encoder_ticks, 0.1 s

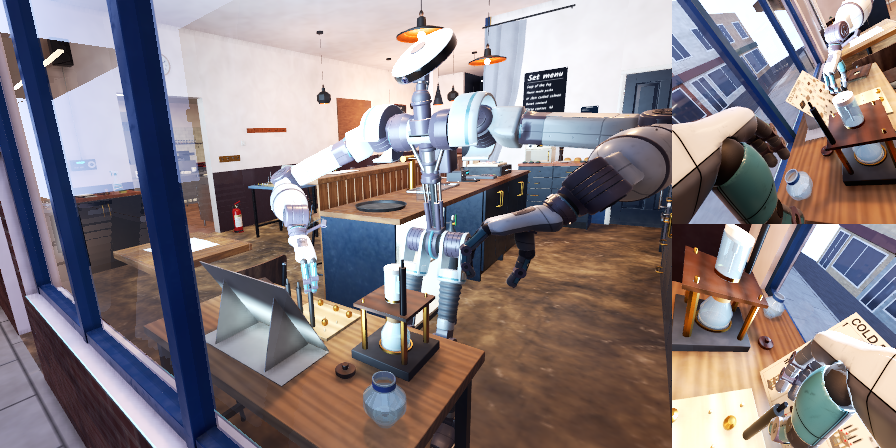R joints 54 60 -70 118 55 -42 9, 543 -154 883, 3 4 -100, 64 76 5, 33, tips 21 32 153, 33 86 154, 9 85 154. L joints 35 84 -37 104 129 -48 -66, 562 431 1051, 13 -23 -96, -47 84 -26, 68, tips 21 -14 153, 34 -102 155, 9 -102 154. Torso joints 554. Base. Camera 1310 658 1338, -73 -65 -22, -65 76 -6
2659,2729,1253,3391,2669,1566,2154,33,21,32,153,33,86,154,9,85,154,2451,3004,1631,3226,3517,1502,1300,68,21,-14,153,34,-102,155,9,-102,154,554,0,0,2048

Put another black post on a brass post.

2648,2721,1242,3374,2647,1584,2154,27,21,35,153,33,82,154,9,81,154,2451,3005,1631,3226,3518,1502,1299,68,21,-14,153,34,-102,155,9,-102,154,554,0,0,2048
